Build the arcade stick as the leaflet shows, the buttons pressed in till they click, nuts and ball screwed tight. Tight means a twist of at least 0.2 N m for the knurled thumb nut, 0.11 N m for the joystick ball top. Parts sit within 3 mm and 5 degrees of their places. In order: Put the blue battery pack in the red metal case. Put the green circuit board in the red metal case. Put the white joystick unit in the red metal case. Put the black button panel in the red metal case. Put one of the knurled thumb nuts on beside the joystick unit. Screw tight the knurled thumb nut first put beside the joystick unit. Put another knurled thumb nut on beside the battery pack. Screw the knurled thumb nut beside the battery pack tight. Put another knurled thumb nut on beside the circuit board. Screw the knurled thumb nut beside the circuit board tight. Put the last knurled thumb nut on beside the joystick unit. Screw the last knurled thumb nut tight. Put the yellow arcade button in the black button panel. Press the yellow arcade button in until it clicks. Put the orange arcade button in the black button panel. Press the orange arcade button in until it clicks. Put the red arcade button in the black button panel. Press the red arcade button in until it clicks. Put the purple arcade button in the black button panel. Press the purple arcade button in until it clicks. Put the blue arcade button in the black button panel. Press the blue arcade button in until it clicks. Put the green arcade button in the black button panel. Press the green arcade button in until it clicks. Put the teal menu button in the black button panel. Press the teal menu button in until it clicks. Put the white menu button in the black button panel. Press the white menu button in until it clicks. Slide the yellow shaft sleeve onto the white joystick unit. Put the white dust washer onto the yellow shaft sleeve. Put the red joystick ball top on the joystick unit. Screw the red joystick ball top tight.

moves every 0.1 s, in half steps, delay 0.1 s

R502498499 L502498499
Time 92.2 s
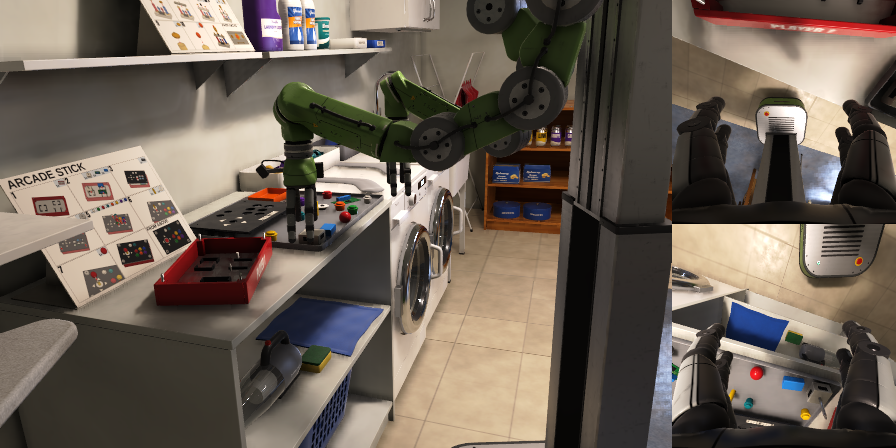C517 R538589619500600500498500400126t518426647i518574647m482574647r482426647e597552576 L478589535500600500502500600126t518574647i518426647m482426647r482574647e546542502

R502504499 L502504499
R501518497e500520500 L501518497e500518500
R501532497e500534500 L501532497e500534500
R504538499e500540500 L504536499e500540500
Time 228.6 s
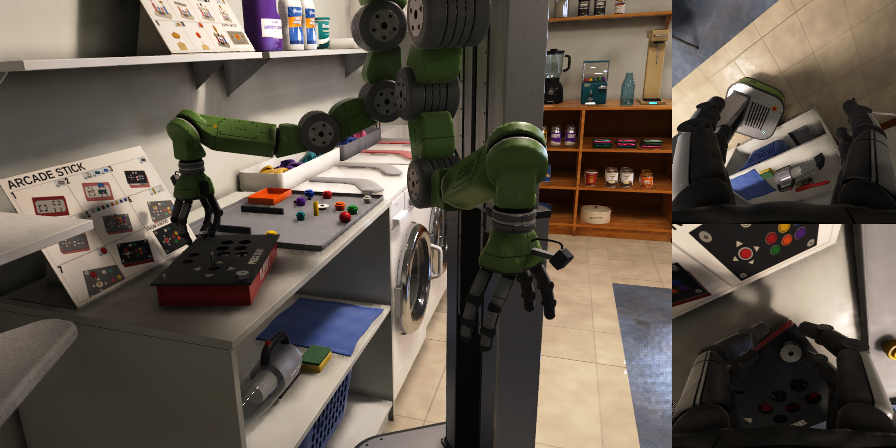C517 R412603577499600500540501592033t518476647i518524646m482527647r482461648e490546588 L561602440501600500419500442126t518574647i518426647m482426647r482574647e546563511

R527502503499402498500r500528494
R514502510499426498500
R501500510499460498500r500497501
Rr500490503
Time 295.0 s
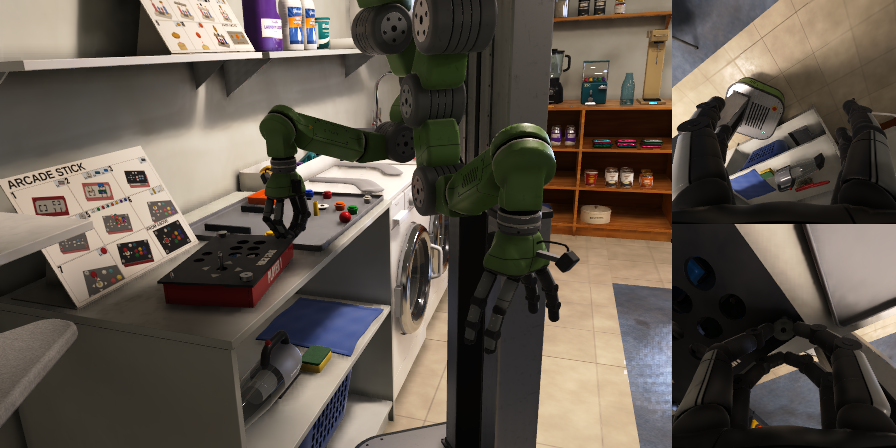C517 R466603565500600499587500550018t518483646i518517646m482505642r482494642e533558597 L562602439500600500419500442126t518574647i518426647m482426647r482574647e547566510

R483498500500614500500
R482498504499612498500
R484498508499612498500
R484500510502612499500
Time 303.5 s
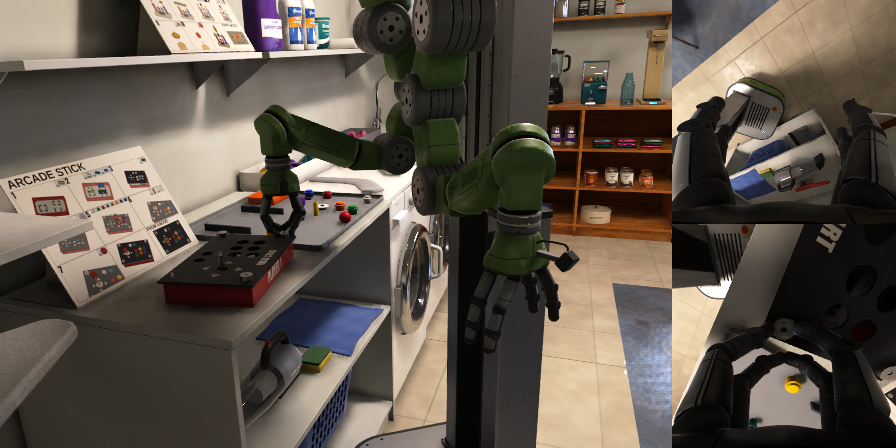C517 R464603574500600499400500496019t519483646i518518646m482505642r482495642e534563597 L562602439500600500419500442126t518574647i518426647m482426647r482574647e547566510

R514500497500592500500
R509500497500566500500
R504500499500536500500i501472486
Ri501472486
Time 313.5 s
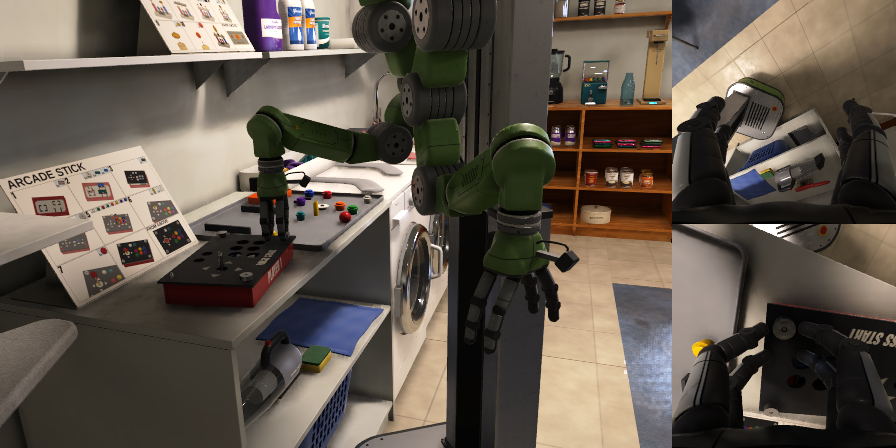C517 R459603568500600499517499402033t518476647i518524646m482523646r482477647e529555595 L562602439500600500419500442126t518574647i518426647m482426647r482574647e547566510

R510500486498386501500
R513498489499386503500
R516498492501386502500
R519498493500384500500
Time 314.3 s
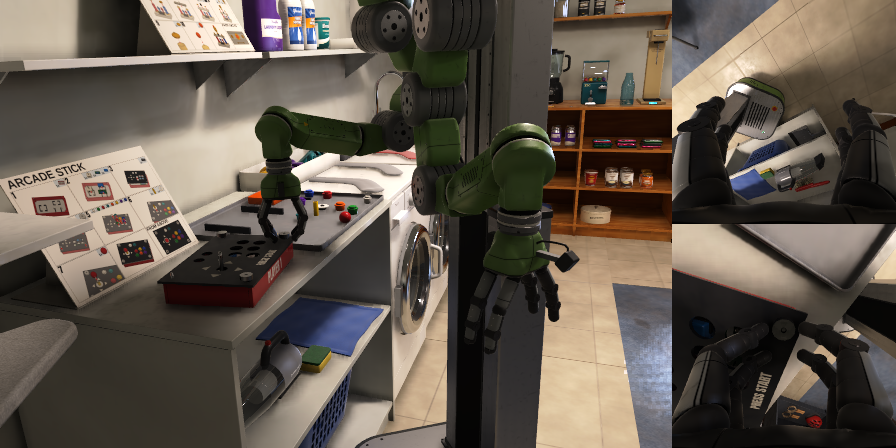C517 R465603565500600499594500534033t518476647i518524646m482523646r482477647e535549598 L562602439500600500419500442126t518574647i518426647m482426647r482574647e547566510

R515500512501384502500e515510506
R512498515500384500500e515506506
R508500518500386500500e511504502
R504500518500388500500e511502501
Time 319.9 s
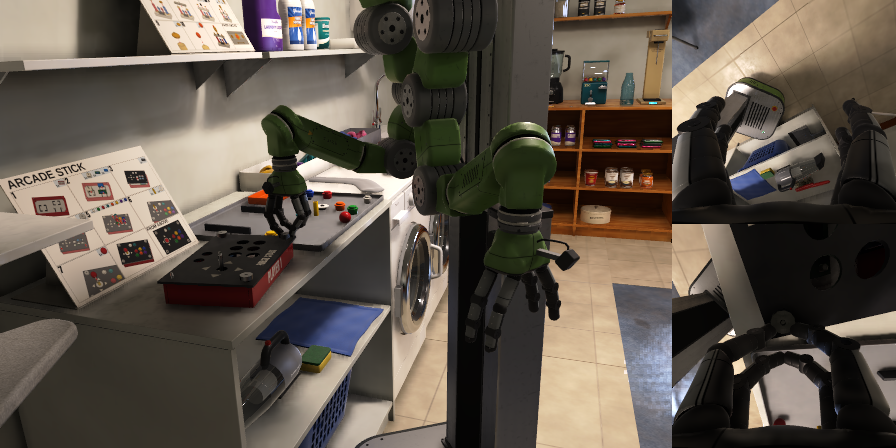C517 R467604576500600500409500542011t518486645i518513644m482505642r482495642e536566597 L562602440500600500419500442126t518574647i518426647m482426647r482574647e547566510

hold
Rt500514494i500481492m500487494r500513494
Rt500506498i500492497m500495498r500506498
Rt500499500i500501500m500501500r500500499
Rt501499500m500502500r500498500
Rt501499500i500501500m500502500r500498500
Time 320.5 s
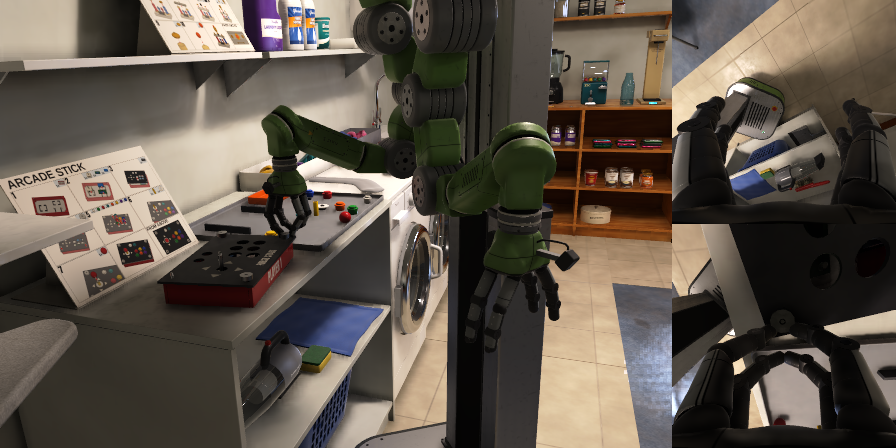C517 R467604575500600500409500542015t517484646i518515645m482507642r482493642e535566597 L562602439500600500419500442126t518574647i518426647m482426647r482574647e547566510

Rt501499500i500501500m500502500r500498500
Rt500497499i500503499m500505500r500495500
Rt501491500i500509501m500513503r500487503
R499500498t501490500i500511501m500514503r500486503
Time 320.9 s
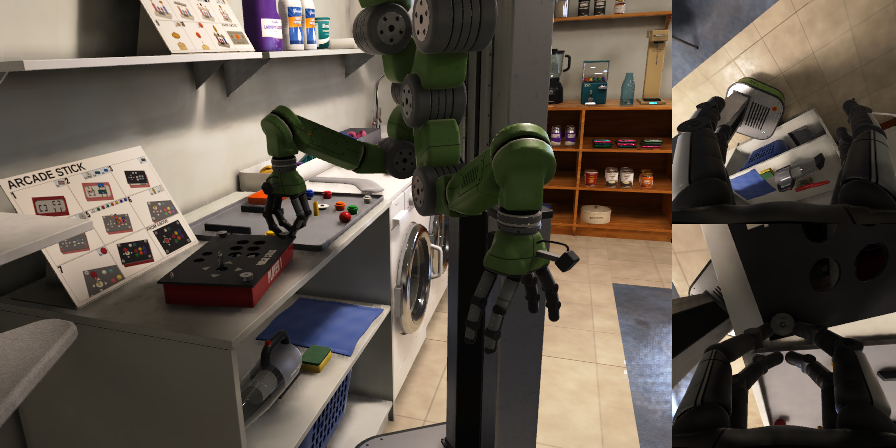C517 R466604575500600500409500542022t518480646i518518645m482511643r482489642e535566597 L562602439500600500419500442126t518574647i518426647m482426647r482574647e547566510

Rt501495501m500512503r500489503
R500498500i500502501r500493502
R492480488498496501500t500501500m500504501
R482460472498492501500
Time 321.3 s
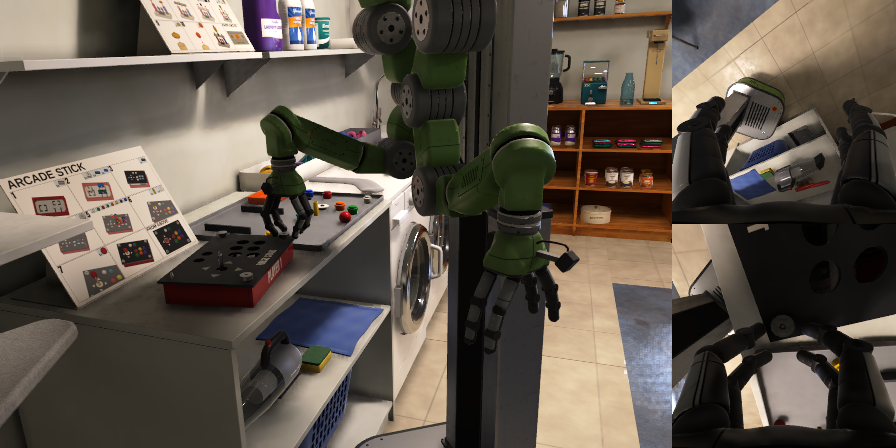C517 R465602573500600500409500541038t519473647i518527646m482525646r482475646e534566597 L562602439500600500419500442126t518574647i518426647m482426647r482574647e547566510

R489466451500466500500e472468493 Le500502500
R505482430500436500500r500499500
R508492415500420500500
R500498409498414501500
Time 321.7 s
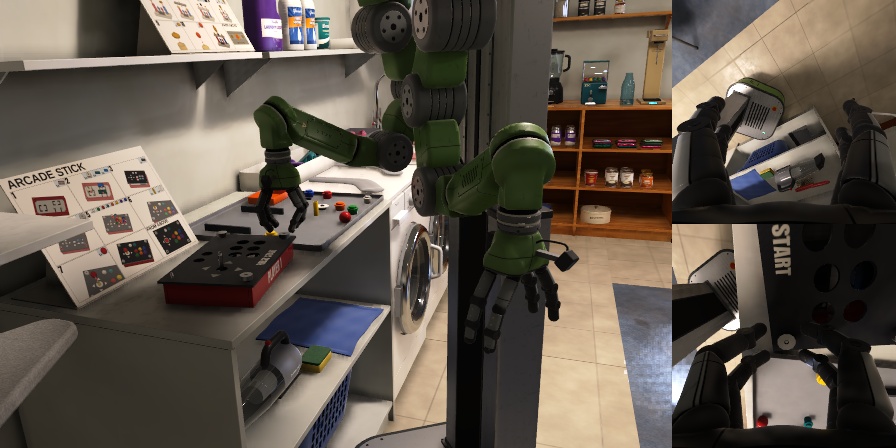C517 R465597559500600500400500502037t519474646i518526647m482525646r482474647e528561595 L562602439500600500419500442126t518574647i518426647m482426647r482574647e547567510

R489498419498412501500
R479498440498412501500
R460498482497414499500
R442496527498414501500
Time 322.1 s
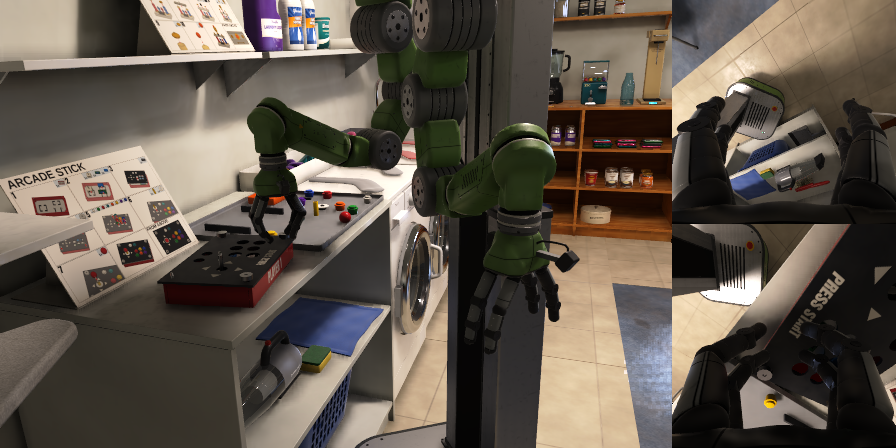C517 R461597546500600500416500446037t519474646i518526647m482525646r482474647e519558589 L562602439500600500419500442126t518574647i518426647m482426647r482574647e547567510

R427496565498416501500
R420496591498418501500
R416496601499420503500
R417498603499420503500
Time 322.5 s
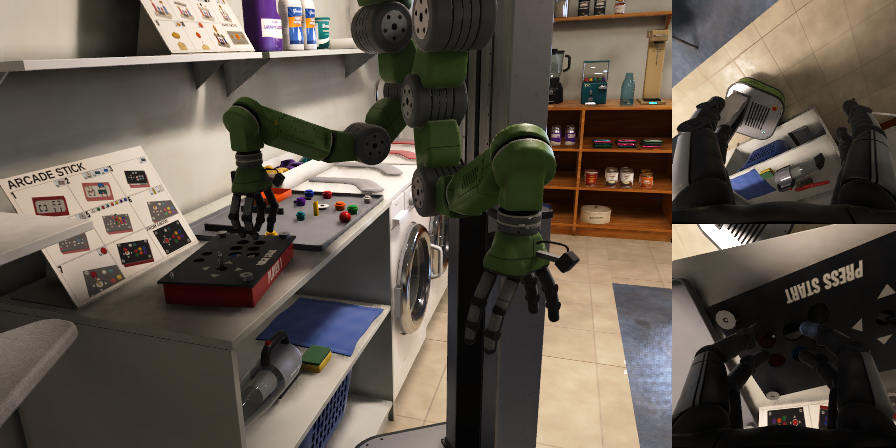C517 R445596561501600499463499407037t519474646i518526647m482525646r482474647e512553589 L562602439500600500419500442126t518574647i518426647m482426647r482574647e547567509

R415498604501420502500
R415496604501420504500
R415496604501420504500
R416496601501422504500
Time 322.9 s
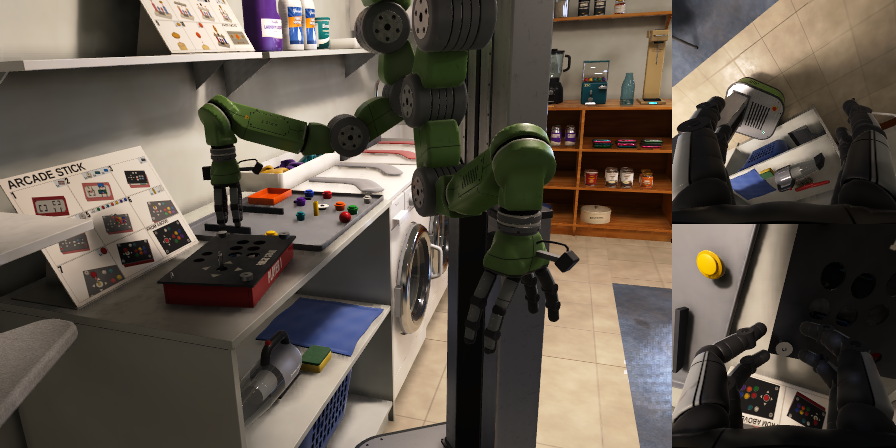C517 R426596583501600498523498403037t519474646i518526647m482525646r482474647e499548593 L562602439500600500419500442126t518574647i518426647m482426647r482574647e547567509

R415496604501420504500
R417496603501420504500
R415496604501420504500
R415496602501420504500
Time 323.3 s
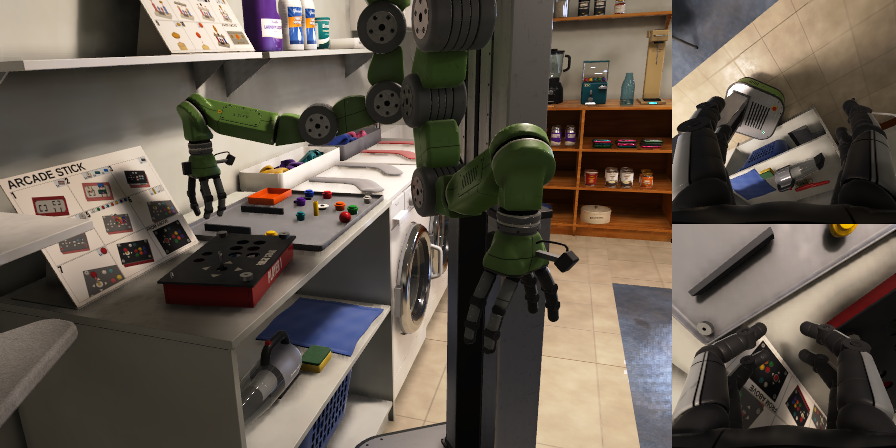C517 R408596605501600498574498433037t519474646i518526647m482525646r482474647e481539600 L561602439500600500419500442126t518574647i518426647m482426647r482574647e547567509

R420500598501422504500
R423506590501428504500e421442547
R441518567501452504500e438460536
R464528538e460484520
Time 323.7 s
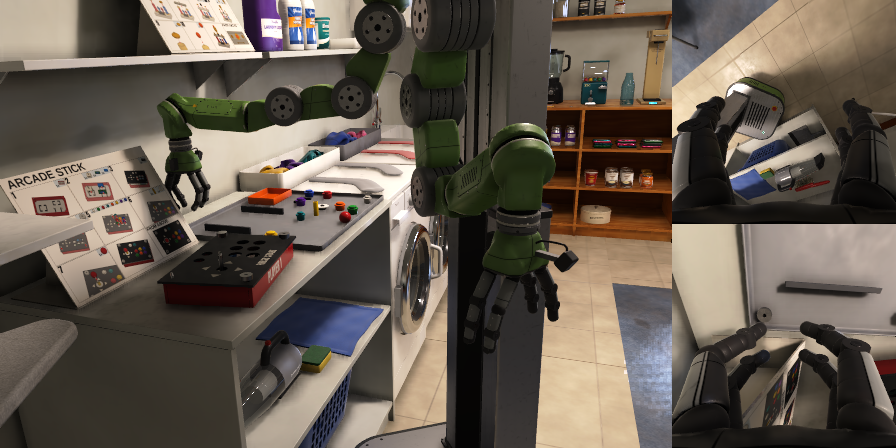C517 R389598626502600498599498484037t519474646i518526647m482525646r482474647e463528610 L561602439500600500419500442126t518574647i518426647m482426647r482574647e547567509

R484524516
hold
R501500497
hold
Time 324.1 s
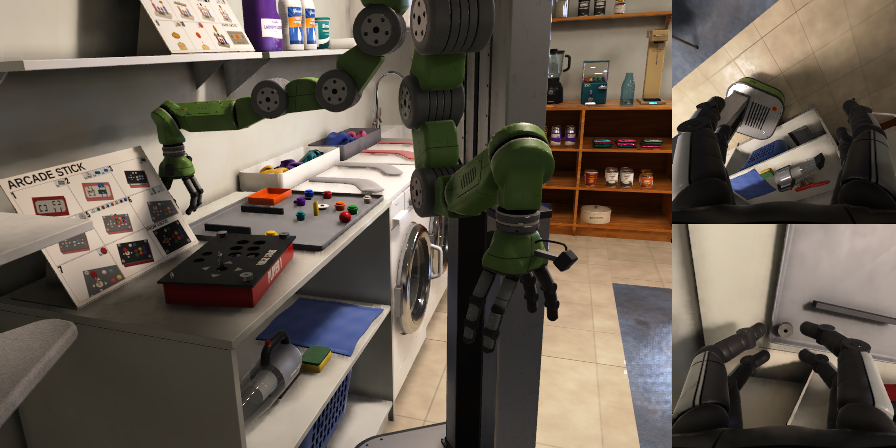C517 R387601629501600499599499485037t519474646i518526647m482525646r482474647e461527611 L561602439500600500419500442126t518574647i518426647m482426647r482574647e547567509

R501500497501500502500
hold
hold
hold
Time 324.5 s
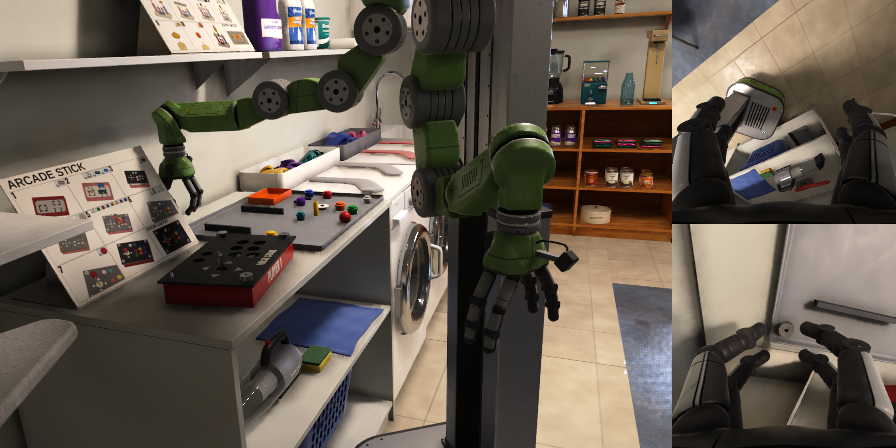C517 R387602629500600499599500485037t519474646i518526647m482525646r482474647e461528611 L561602439500600500419500442126t518574647i518426647m482426647r482574647e547567509

hold
hold
R504496499
R506494498
hold
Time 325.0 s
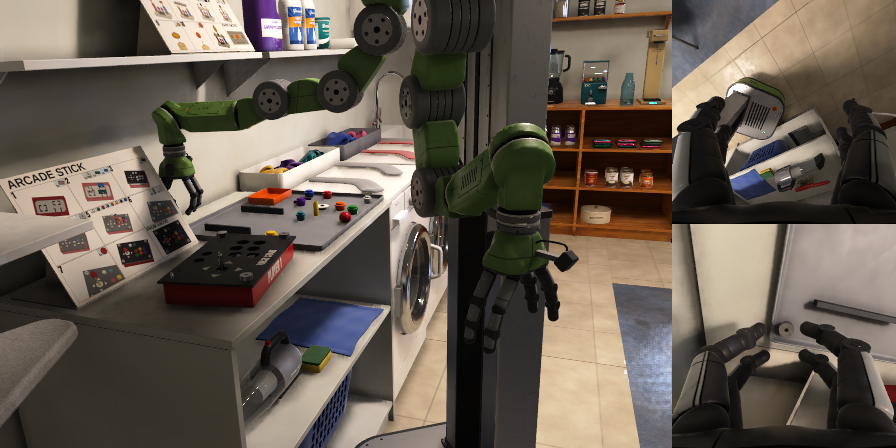C517 R387601628500600499599500484037t519474646i518526647m482525646r482474647e461528611 L561602439500600500419500442126t518574647i518426647m482426647r482574647e547567509

hold
R505510502i500499500r500501500
R506520506t500506500i500493500m500494500r500507500
R509524507t500511500i500488500m500489500r500512500
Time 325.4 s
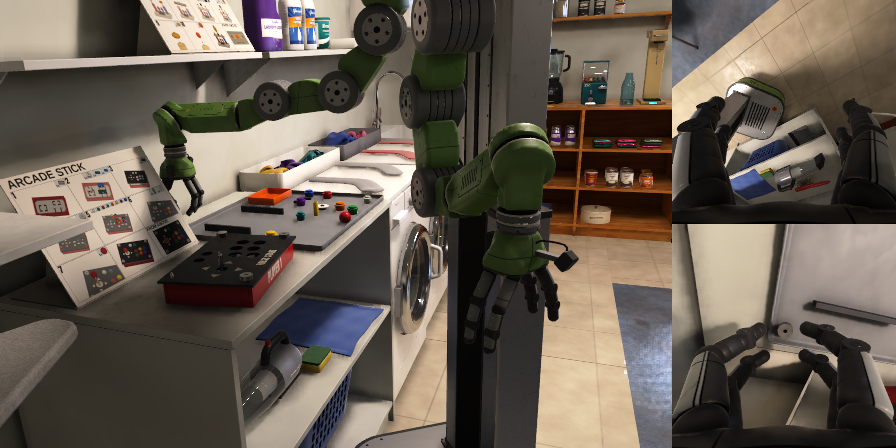C517 R388604629500600499599499484029t519477646i518522647m482523646r482478647e462529611 L561602439500600500419500442126t518574647i518426647m482426647r482574647e547567509

R506522506503500501500t500511500i500488500m500489500r500512500
R506522504t500508500i500496500r500504500
R507522502t500507498i500489496m500489496r500511496
R504520501t500501500i500497500m500499500r500502500
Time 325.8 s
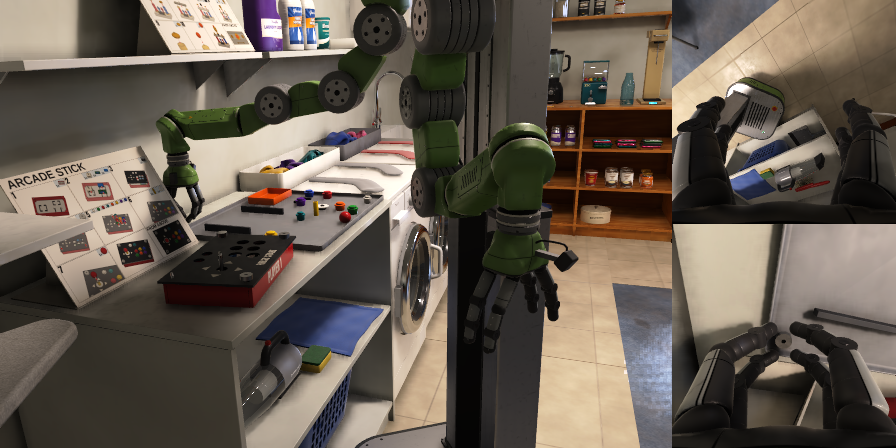C517 R388609630500600500599500485010t519488646i518513646m482512646r482487646e462531611 L561602439500600500419500442126t518574647i518426647m482426647r482574647e547567509

R502518499t500501500i500497499m500498500r500503499
R502516499t500511496i500485493m500485494r500515493
R504516499t500500501i500500501m500500501r500500501
Rt500502499i500497499m500497499r500503499
